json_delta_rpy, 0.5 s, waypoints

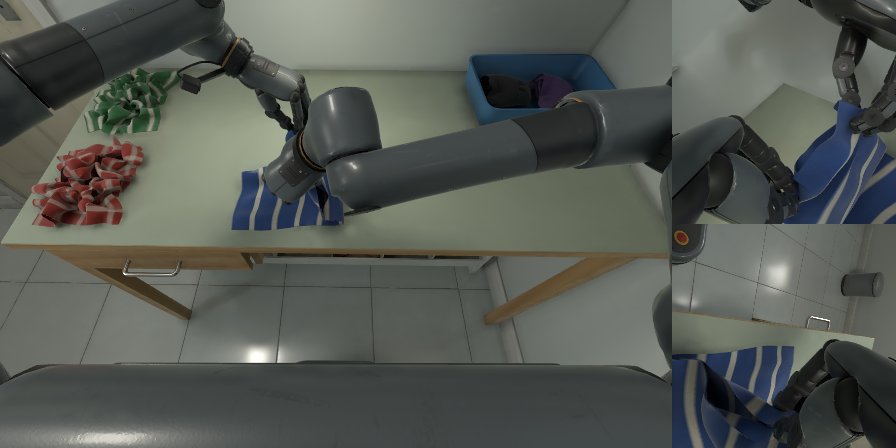R 465 66 941, 74 4 -68, -46 76 -46, 0, tips 13 42 122, 24 51 125, 6 56 126, -13 48 121. L 576 81 948, -5 -21 -98, 17 96 -21, 0, tips 16 -41 123, 24 -53 125, 6 -50 125, -13 -48 121. Base. Head 0 60. Camera 117 0 1371, 50 0 -87, 0 -100 0

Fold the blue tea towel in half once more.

{"right": {"position": {"x": -2.8, "y": 45.5, "z": -21.3}, "rotation": {"roll": -12.8, "pitch": 3.0, "yaw": 12.2}, "grip": 0.01, "thumb": {"thumb_x": 6.9, "thumb_y": 24.2, "thumb_z": -11.5}, "index": {"index_x": -0.9, "index_y": -16.6, "index_z": -8.3}, "middle": {"middle_x": 0.0, "middle_y": -11.2, "middle_z": -5.6}, "ring": {"ring_x": 0.5, "ring_y": 0.1, "ring_z": 0.4}}, "left": {"position": {"x": -1.6, "y": 47.5, "z": -25.0}, "rotation": {"roll": -5.3, "pitch": 0.9, "yaw": -6.9}, "thumb": {"thumb_x": 4.3, "thumb_y": -26.9, "thumb_z": -13.0}, "index": {"index_x": -1.0, "index_y": 17.2, "index_z": -7.8}, "middle": {"middle_x": 0.0, "middle_y": 8.7, "middle_z": -4.6}, "ring": {"ring_x": 0.5, "ring_y": 0.0, "ring_z": 0.0}}, "base": {"forward": 0.1, "left": 0.0, "turn_left": 0.0}}
